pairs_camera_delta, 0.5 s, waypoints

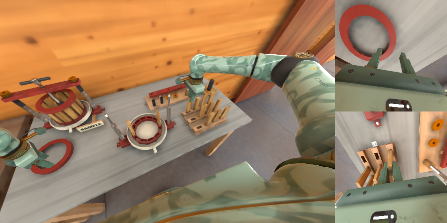R 133 -73 643, 0 62 78, -41 -71 57, 11. L -539 220 499, 0 63 77, 81 45 -37, 50. Base. Camera 1389, 0 -63 -78

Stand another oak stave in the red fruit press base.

R: position x=-42 y=-45 z=-71 rotation rx=-0.3 ry=-3.7 rz=-4.5 grip=-11 | L: position x=+0 y=+0 z=+0 | base forward=+0 left=+0 turn_left=+0.0
